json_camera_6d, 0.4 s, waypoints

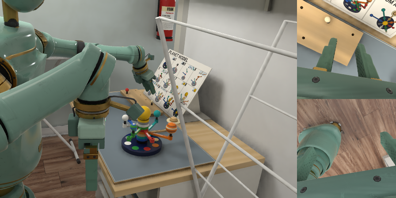R -116 138 607, -7 93 36, 14 37 -92, 110. L 9 -43 1403, 32 72 61, 63 32 -71, 34. Base. Camera 601, 7 -93 -36
{"right": {"position": [-0.116, 0.138, 0.607], "rotation": [0.987, 0.008, 0.159, 0.145, 0.369, -0.918], "gripper": 0.110}, "left": {"position": [0.009, -0.043, 1.403], "rotation": [0.709, -0.611, 0.352, 0.629, 0.323, -0.707], "gripper": 0.034}, "base": [0.000, 0.000, 0.000]}

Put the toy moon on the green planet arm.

{"right": {"position": [-0.116, 0.139, 0.607], "rotation": [0.987, 0.009, 0.159, 0.145, 0.368, -0.918], "gripper": 0.110}, "left": {"position": [0.018, -0.029, 1.490], "rotation": [0.707, -0.615, 0.350, 0.629, 0.319, -0.709], "gripper": 0.034}, "base": [0.000, 0.000, 0.000]}
